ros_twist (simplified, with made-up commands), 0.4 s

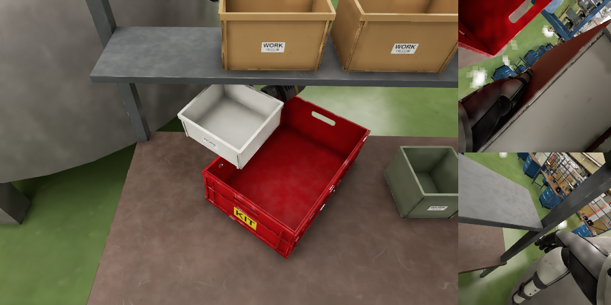R 430 45 608, 0 0 -100, 100 0 0, 81, tips 13 -10 103, 18 89 104, 3 90 105, -11 90 102, -24 88 86. L 526 486 385, 54 15 83, -80 -22 56, 26, tips 46 -87 63, 23 -121 80, 3 -130 82, -15 -122 81, -34 -103 71. Camera 1020 983 1020, -43 -47 -77, -73 68 -1

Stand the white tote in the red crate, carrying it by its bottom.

right_twist: {linear: {x: 0.000, y: 0.000, z: 0.000}, angular: {x: 0.00, y: 0.00, z: 0.00}}
right_gripper: {position: 0.081}
right_thumb: {thumb_x: 0.000, thumb_y: 0.000, thumb_z: 0.000}
right_index: {index_x: 0.000, index_y: 0.000, index_z: 0.000}
right_middle: {middle_x: 0.000, middle_y: 0.000, middle_z: 0.000}
right_ring: {ring_x: 0.000, ring_y: 0.000, ring_z: 0.000}
right_little: {little_x: 0.000, little_y: 0.000, little_z: 0.000}
left_twist: {linear: {x: -0.052, y: 0.197, z: -0.109}, angular: {x: 0.00, y: 0.01, z: 0.01}}
left_gripper: {position: 0.025}
left_thumb: {thumb_x: 0.003, thumb_y: 0.001, thumb_z: -0.001}
left_index: {index_x: -0.003, index_y: 0.001, index_z: 0.003}
left_middle: {middle_x: 0.001, middle_y: 0.005, middle_z: 0.009}
left_ring: {ring_x: 0.003, ring_y: 0.000, ring_z: 0.000}
left_little: {little_x: 0.000, little_y: 0.000, little_z: 0.000}
